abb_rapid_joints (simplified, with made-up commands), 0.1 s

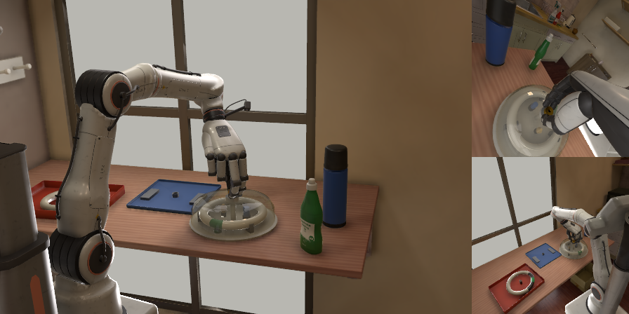R joints 5 14 91 -71 124 89, 510 -155 871, 0 0 -100, -71 -71 0, 18, tips 21 44 176, 34 81 178, 10 86 179, -15 61 79, -31 60 72. Torso joints 278. Base. Camera -749 -806 1433, 85 43 -31, 44 -90 -3
MoveAbsJ [4.8,14.1,91.1,-71.1,123.7,88.5], v10, fine, tool0;
g_MoveTo 18.0;
Set_thumb [21.4,44.0,176.0];
Set_index [33.5,80.7,177.8];
Set_middle [9.6,85.9,178.9];
Set_ring [-14.8,60.8,79.3];
Set_little [-31.4,59.8,72.1];
Set_torso [278.0];
Set_base [0.0,0.0,0.0];

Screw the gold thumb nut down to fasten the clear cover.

MoveAbsJ [3.1,8.5,98.1,-69.4,112.1,84.5], v300, fine, tool0;
g_MoveTo 20.5;
Set_thumb [20.8,42.5,176.0];
Set_index [33.5,82.6,177.8];
Set_middle [9.6,87.7,178.8];
Set_ring [-14.7,60.9,79.3];
Set_little [-30.8,59.7,72.1];
Set_base [-0.2,0.0,0.0];
